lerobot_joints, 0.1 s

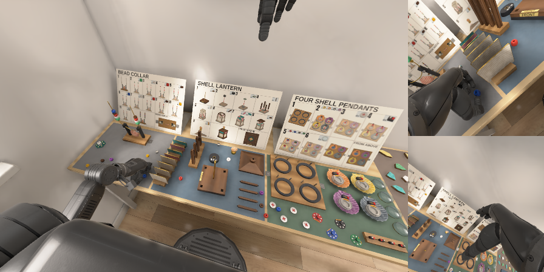R joints 128 14 -78 83 -91 102 -112, 436 -1 579, 0 0 -100, 100 0 0, 96, tips 15 -12 123, 21 106 124, 4 106 125, -13 107 122, -28 104 102. L joints -26 27 20 118 43 -61 -18, 298 369 5, -1 -1 -100, -98 21 0, 13, tips 17 -27 106, 17 -67 108, 7 -44 74, -10 -40 66, -21 -39 59. Torso joints 349. Base. Head 15 49. Camera 70 22 657, 63 17 -76, 25 -97 0
{"right_j1.pos": 128.0, "right_j2.pos": 14.3, "right_j3.pos": -78.5, "right_j4.pos": 82.6, "right_j5.pos": -90.9, "right_j6.pos": 101.7, "right_j7.pos": -111.8, "right_grip.pos": 100, "right_thumb_x.pos": 15.0, "right_thumb_y.pos": -12.1, "right_thumb_z.pos": 123.1, "right_index_x.pos": 21.1, "right_index_y.pos": 105.7, "right_index_z.pos": 124.2, "right_middle_x.pos": 4.0, "right_middle_y.pos": 106.3, "right_middle_z.pos": 125.3, "right_ring_x.pos": -12.5, "right_ring_y.pos": 106.7, "right_ring_z.pos": 121.6, "right_little_x.pos": -28.1, "right_little_y.pos": 104.4, "right_little_z.pos": 102.2, "left_j1.pos": -26.1, "left_j2.pos": 26.8, "left_j3.pos": 19.8, "left_j4.pos": 117.5, "left_j5.pos": 43.1, "left_j6.pos": -61.4, "left_j7.pos": -17.6, "left_grip.pos": 14, "left_thumb_x.pos": 17.2, "left_thumb_y.pos": -26.9, "left_thumb_z.pos": 106.2, "left_index_x.pos": 17.3, "left_index_y.pos": -66.7, "left_index_z.pos": 107.6, "left_middle_x.pos": 6.5, "left_middle_y.pos": -43.7, "left_middle_z.pos": 73.7, "left_ring_x.pos": -9.6, "left_ring_y.pos": -40.5, "left_ring_z.pos": 66.0, "left_little_x.pos": -21.1, "left_little_y.pos": -38.9, "left_little_z.pos": 59.5, "t1.pos": 348.7, "forward.pos": 0.0, "left.pos": 0.0, "turn_left.pos": 0.0, "pan.pos": 14.8, "tilt.pos": 49.1}

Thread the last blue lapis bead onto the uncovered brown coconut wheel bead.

{"right_j1.pos": 128.0, "right_j2.pos": 14.3, "right_j3.pos": -78.5, "right_j4.pos": 82.6, "right_j5.pos": -90.9, "right_j6.pos": 101.7, "right_j7.pos": -111.8, "right_grip.pos": 100, "right_thumb_x.pos": 14.9, "right_thumb_y.pos": -12.0, "right_thumb_z.pos": 123.1, "right_index_x.pos": 21.1, "right_index_y.pos": 105.6, "right_index_z.pos": 124.3, "right_middle_x.pos": 3.9, "right_middle_y.pos": 106.3, "right_middle_z.pos": 125.3, "right_ring_x.pos": -12.6, "right_ring_y.pos": 106.7, "right_ring_z.pos": 121.6, "right_little_x.pos": -28.2, "right_little_y.pos": 104.3, "right_little_z.pos": 102.2, "left_j1.pos": -26.1, "left_j2.pos": 26.4, "left_j3.pos": 19.2, "left_j4.pos": 116.3, "left_j5.pos": 42.9, "left_j6.pos": -60.0, "left_j7.pos": -18.4, "left_grip.pos": 14, "left_thumb_x.pos": 17.8, "left_thumb_y.pos": -27.1, "left_thumb_z.pos": 107.0, "left_index_x.pos": 17.2, "left_index_y.pos": -66.6, "left_index_z.pos": 107.6, "left_middle_x.pos": 6.5, "left_middle_y.pos": -43.7, "left_middle_z.pos": 73.6, "left_ring_x.pos": -9.7, "left_ring_y.pos": -40.5, "left_ring_z.pos": 65.5, "left_little_x.pos": -20.9, "left_little_y.pos": -38.8, "left_little_z.pos": 59.4, "t1.pos": 348.7, "forward.pos": 0.0, "left.pos": -0.2, "turn_left.pos": 0.0, "pan.pos": 14.7, "tilt.pos": 49.0}
